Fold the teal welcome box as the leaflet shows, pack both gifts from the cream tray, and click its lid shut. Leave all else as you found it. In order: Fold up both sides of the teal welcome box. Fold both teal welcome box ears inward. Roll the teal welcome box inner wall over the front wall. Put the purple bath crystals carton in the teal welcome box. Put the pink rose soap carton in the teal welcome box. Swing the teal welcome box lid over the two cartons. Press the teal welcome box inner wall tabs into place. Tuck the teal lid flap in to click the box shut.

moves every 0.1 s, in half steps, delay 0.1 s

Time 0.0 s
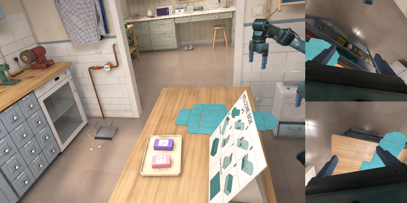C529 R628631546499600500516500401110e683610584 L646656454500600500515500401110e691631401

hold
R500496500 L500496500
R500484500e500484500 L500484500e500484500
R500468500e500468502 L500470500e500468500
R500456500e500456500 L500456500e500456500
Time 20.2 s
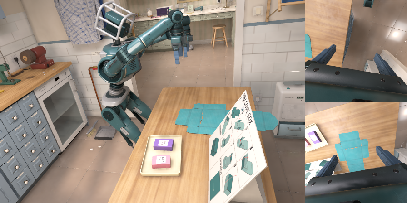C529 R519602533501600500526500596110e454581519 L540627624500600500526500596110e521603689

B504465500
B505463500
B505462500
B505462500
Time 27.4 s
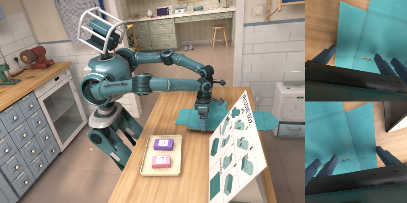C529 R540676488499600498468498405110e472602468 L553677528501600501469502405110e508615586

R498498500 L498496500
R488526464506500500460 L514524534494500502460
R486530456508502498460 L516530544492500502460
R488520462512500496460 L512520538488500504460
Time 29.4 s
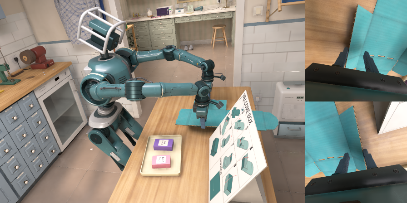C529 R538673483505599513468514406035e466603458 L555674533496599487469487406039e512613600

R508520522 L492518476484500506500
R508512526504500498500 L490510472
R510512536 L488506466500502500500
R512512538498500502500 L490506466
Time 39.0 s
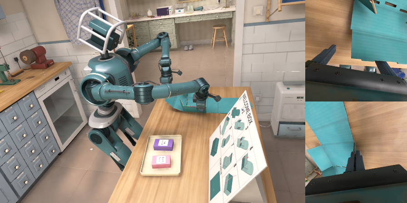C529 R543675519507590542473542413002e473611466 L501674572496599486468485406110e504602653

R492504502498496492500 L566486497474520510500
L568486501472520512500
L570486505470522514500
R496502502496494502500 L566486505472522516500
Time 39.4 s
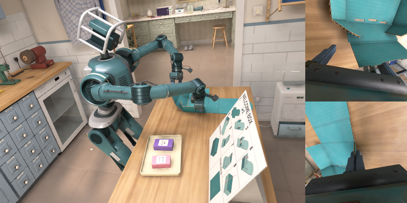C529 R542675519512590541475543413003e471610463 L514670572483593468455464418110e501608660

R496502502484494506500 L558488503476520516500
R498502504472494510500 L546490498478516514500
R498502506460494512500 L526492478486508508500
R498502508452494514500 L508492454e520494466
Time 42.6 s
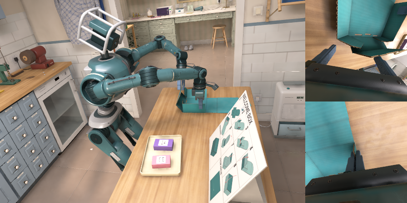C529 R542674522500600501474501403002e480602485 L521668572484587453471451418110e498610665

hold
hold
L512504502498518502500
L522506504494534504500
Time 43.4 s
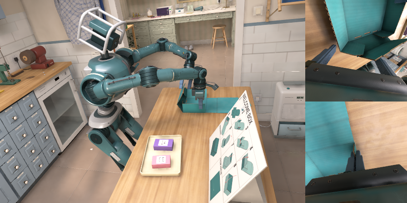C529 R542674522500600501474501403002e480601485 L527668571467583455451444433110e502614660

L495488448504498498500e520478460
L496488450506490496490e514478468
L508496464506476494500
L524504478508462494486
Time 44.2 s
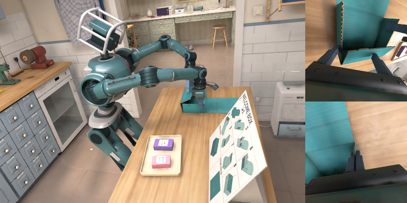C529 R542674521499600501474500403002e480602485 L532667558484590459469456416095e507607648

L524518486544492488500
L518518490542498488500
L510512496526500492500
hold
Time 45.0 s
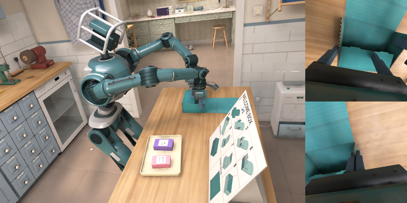C529 R542674522500600501474500403002e480602485 L538671555497599490474489404095e511599629

L498514504522500494500
L492520506516500496500
L486524512508498500505
L478528526502488500500
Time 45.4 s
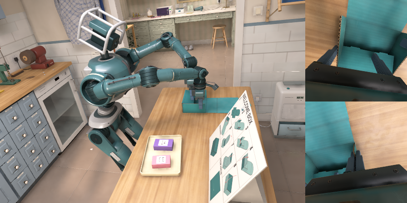C529 R542674522500600501474501403002e480601485 L537673556501600499474499404095e511598624

L472526536502474500500
L464520536502446502500e492484528
L456514528500418502460
L452510508500402502460
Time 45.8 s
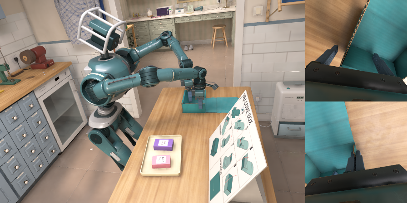C529 R542674522500600501475500403002e480601485 L532677562501600500496500400100e510597630

L454506488500396502460
L462504472500396502460
L470504468502400502460e496476458
L480504468500406502460e496478454
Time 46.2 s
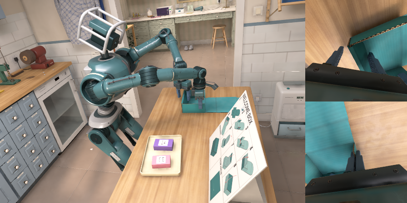C529 R542674522500600501476500403002e480601485 L522678559501600499573499432065e509592628

L488504472500420502460
L498504484500452504460
L504504492500484504465
L506504498
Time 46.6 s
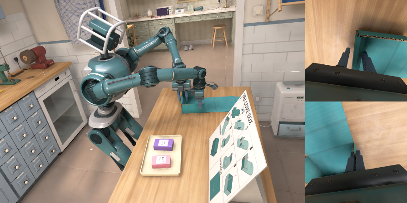C529 R542674522500600501477500403003e480601485 L521678555502600500596498473034e508588621

L506504498
L508504496
L508504494502504504490
L506506496502504504490
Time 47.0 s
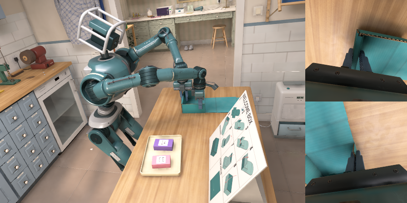C529 R542674522499600500476500403002e480601485 L523678554502600499597498475019e508589621

L502506496502504502491
L500506496502502502491
hold
hold
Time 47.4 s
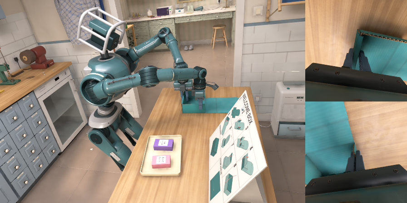C529 R542674521499600500475500403002e480601485 L524678554502600500597498475017e508589620

hold
hold
hold
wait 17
L502504498498504494500
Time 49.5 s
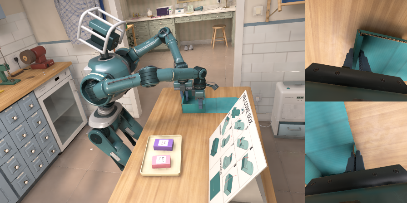C529 R542674521499600500475500403002e480601485 L524678554501600500597499475017e508589620

L502500500496504486500
L502500500496504488492
L502500498498504496493
L502500498498502500494
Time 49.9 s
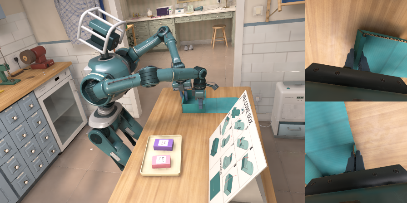C529 R542674521500600500475500403002e480601485 L523678555509600498596491474013e507587621

L502500498498502500494
hold
hold
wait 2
L502500500500502504500
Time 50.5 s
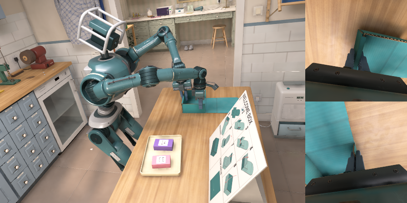C529 R542674521500600500475500403002e480601485 L524678555508600498596492474012e507587621

L502500500502502508500
L500500502502502510500
L500500500502502510500
L500500500
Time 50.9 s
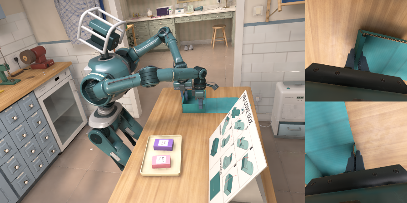C529 R542674521500600500475500403002e480601485 L524678555503600499597497474010e508588621

hold
hold
L500500500500502502510
hold
hold
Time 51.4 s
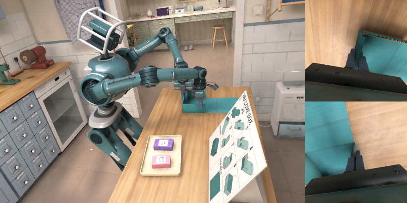C529 R542674521500600500474500403002e480601485 L524678555501600500597499474009e508589621

hold
hold
hold
hold
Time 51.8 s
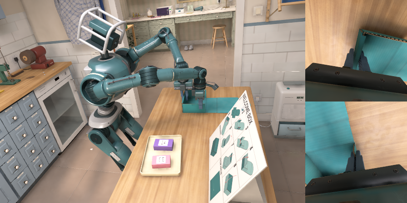C529 R542674522500600501474501403002e480601485 L524678555500600500596500473019e508589621

hold
hold
L502478500
L500456500
L500442500
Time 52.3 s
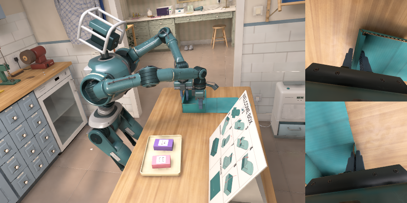C529 R542674522500600501474501403002e480601485 L524678555500600500596500473019e508589622

L500444500
L502462498
L502482498502500500480
hold
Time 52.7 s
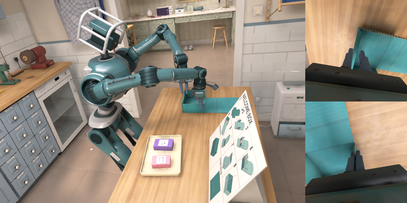C529 R542674522500600501474501403002e480601485 L524665555500600500596500473019e506584624

R500502500500500500512 L500504500500500500500
L502510500
R500496500 L502512502
R500474500 L500514500
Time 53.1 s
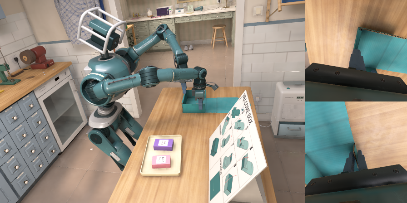C529 R542675522500600501475501403014e480601485 L524666555500600500596500473000e506584623

R500452500 L498514500
R502444500 L498516500
R498446496500500500540 L498522500
R474446478500500500540 L498526500
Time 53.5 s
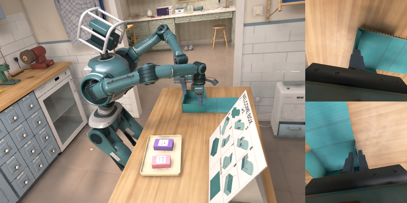C529 R542668522500600501475501403014e479597485 L524667555501600500596499473000e506585623

R446446455500500500540 L498530500
R427456433500498500540
R417474421500498502540
R411490413
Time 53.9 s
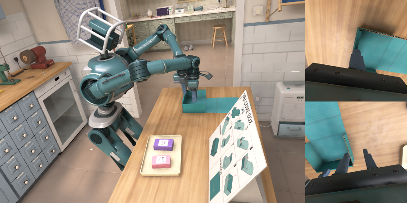C529 R531655514501600501475501403044e470588473 L524667555502600500596498473000e506585623

R407498409e409484409
R407506403e403494413
R407512399498498502500e399508417
R413518399
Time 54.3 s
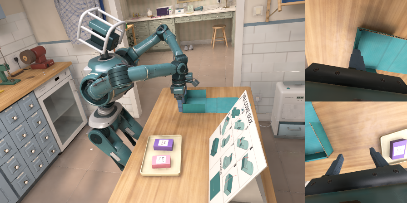C529 R511654494501600501475501403075e451585453 L524667555501600500596499473000e506585623

R417524399e397550427
R425530401e399564435
R439534407e411572449
R457532420
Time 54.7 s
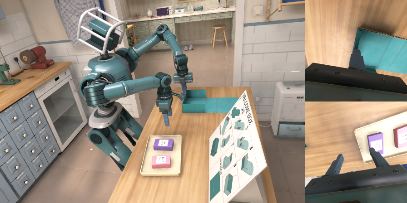C529 R494657476501600501477501403075e428594437 L524667555501600500596499473000e506585623

R471528434498498504500
R486518464
hold
hold
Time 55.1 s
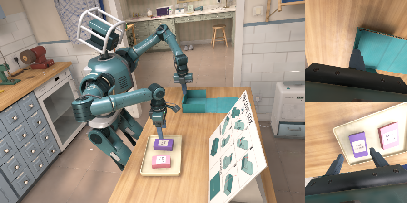C529 R485663461500600500478500402075e417603432 L524667555501600500596499473000e506585623

R504502498
R504506496
R502526492 L498520500
R500548488 L498510500
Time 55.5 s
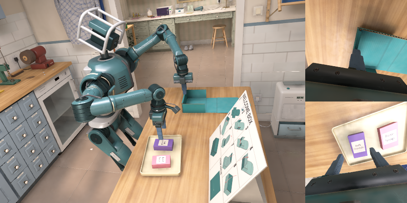C529 R485664460500600500478500402075e417603432 L524667555501600500596499473000e506585623

R500560488e498530494 L498498500
R500560494e504528496 L498488500
R500548498e504514498 L500478498
R500532500 L500476500
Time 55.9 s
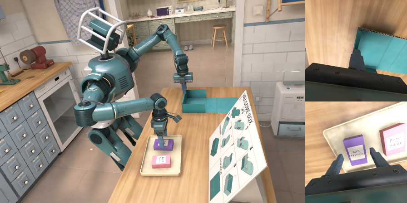C529 R485674458499600500478500403075e417608431 L524666555500600500596500473000e506584624

R500516500 L500484500
hold
hold
R500500500500500500464
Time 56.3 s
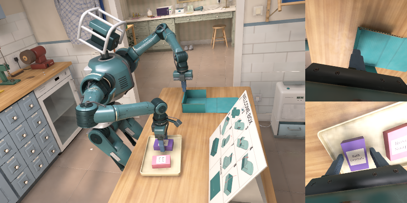C529 R486679458499600500478500403075e418609431 L524662555500600500596500473000e505583624

hold
hold
hold
hold
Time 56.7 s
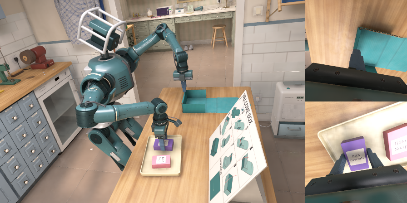C529 R486679458499600500478500403055e418609431 L524662555500600500596500473000e505583624

hold
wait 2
R500482500 L510482512482484514540
R502460502 L522462522464466528540
R512436518 L538458534456458534540
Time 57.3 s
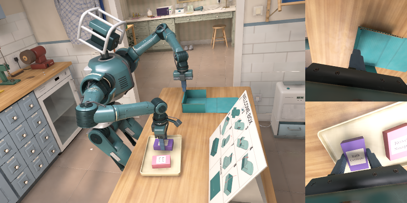C529 R485678458499600500478500403054e418609431 L525661555497600496597502477002e505584627

R524426536500500500500 L548464536456460534539
R543430560e556456519 L560472535456460534500
R557442583500502500500e580448531 L568480537458460532500
R569456603e596450543 L574488537458460532500
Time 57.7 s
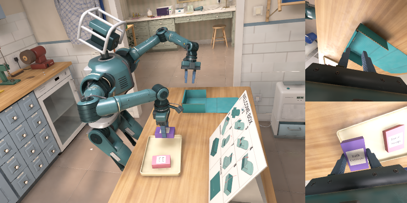C529 R489665463500600500478500403054e424603433 L533653562480591464598522501033e505594647

R573468611e603458555 L576496533456460532500
R573478613e603468565 L576502529456460532500
R573484615502500498500e599474575 L578508527456460532500
R575490615502502498500 L578512523458460532500
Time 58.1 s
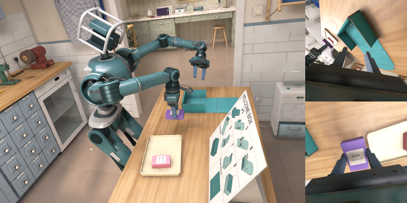C529 R506656489499600499477499403054e447593445 L552651570476564427583552519050e504607655

R573494615 L578516519458460532500
R573500617 L578520513458460532500
R573502617 L576526511456460532500
R571508615 L570528505456460532500
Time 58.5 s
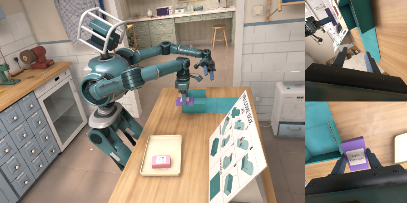C529 R522654514499600500476499403054e467591465 L569654574489533406560577520050e506622653

R567512615502502498500 L564528497458460532500
R561518609 L552524491458460532500
R553520597 L538520492460462530500
R541522580 L520512496474476518500
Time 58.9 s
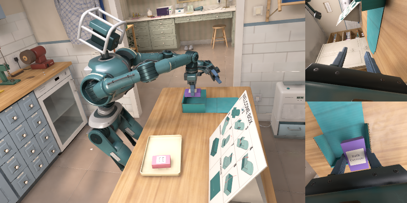C529 R536657539499600500475500403054e480597491 L583660574514502401534594506050e506636649

R529522560500502498500
R516514530 L500498498500498500500
R506506508
R502500498500500500500 L498500498
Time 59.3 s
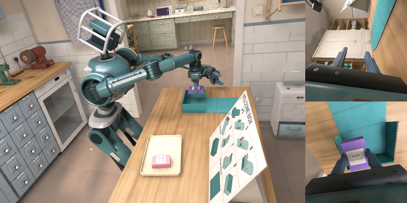C529 R543661553500600500474500403054e483603508 L586662574525492403526597499050e504641650

hold
hold
R500530500
R502560500
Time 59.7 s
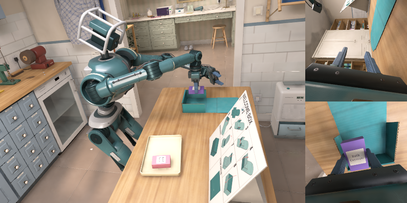C529 R543661553500600500474500403054e484603508 L585662574525493404526597499050e504640650

R502572502500498500500
R502568502
R502552502
R502536502500500500510
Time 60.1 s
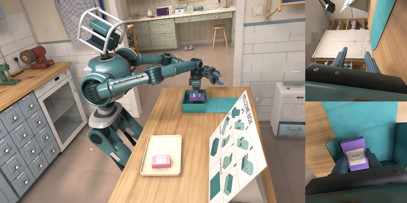C529 R543675553500600500475500403054e485610508 L585662574525493403526597499050e504640650

R500518500500500500508
hold
R500500500
hold
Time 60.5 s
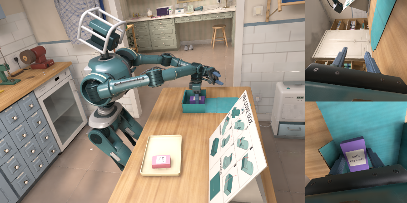C529 R544680553499600500475500403062e485613509 L585662574525493403526597499050e504640650

hold
hold
R500476500
R500448500
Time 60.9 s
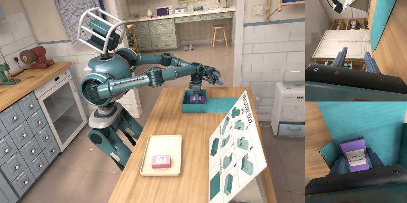C529 R544680553499600500475500403062e485613509 L585662574525493403526597499050e504640650

R500420500
R496408494500500500514
R478420466500498500500e488438452
R455440434500496500500
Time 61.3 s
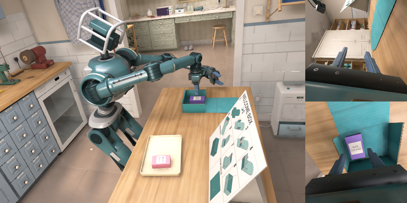C529 R543662552500600500475500403067e484605508 L585662574525493403526597499050e504640650

R443460407500496500500
R437474393500496500500
R435484383500496502500
R433492377500496502500
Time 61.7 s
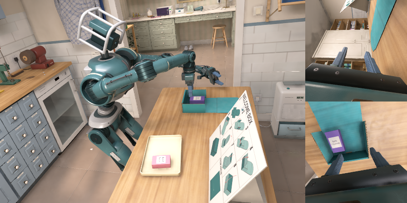C529 R532655535501600500478500402076e477593484 L585662574525493403526597499050e504640650

R433496373500494502500
R433500373e417494395
R433502371498496502500
R433504371498496502500
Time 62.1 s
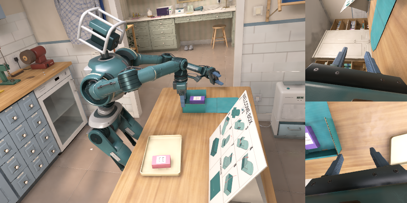C529 R517653508500600501481501402076e461591459 L585662574525493403526597499050e504640650

R435508369498494502500
R435510369
R435512369500496502500
R437514371500494502500e398534451
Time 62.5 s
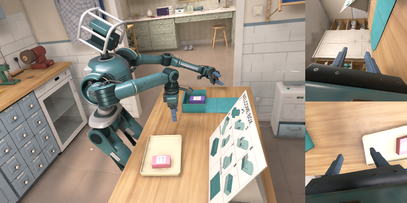C529 R501655477500600500485500401076e440595441 L585662574525493403526597499050e504640650

R437518369e402536463
R439520371498496502500e410538473
R445524379498496502500
R451524390498496502500
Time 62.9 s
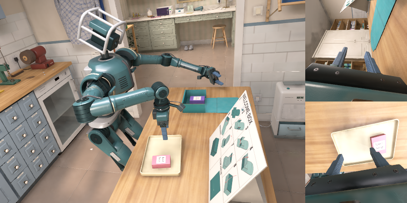C529 R490658453500600501489501401076e418604432 L585662574525493403526597499050e504640650

R461526408498494502500
R473524430
R488514462
hold
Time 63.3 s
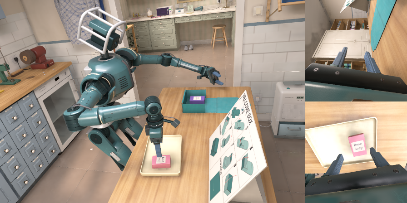C529 R481663432500600500492500400076e407610430 L585662574525493403526597499050e504640650

R500500498
hold
R500504500
R502526498
R504548496500498500500
